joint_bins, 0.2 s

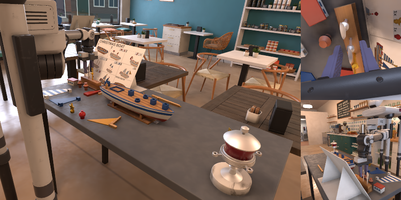R joints -70 92 94 58 87 88 -75, 740 439 98, -1 1 -100, 100 -5 -1, 32. Torso joints 640. Base. Camera -87 -639 502, 75 53 -40, 60 -79 8

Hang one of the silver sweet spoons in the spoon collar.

128 128 128 128 128 128 128 0 128 128 128 128
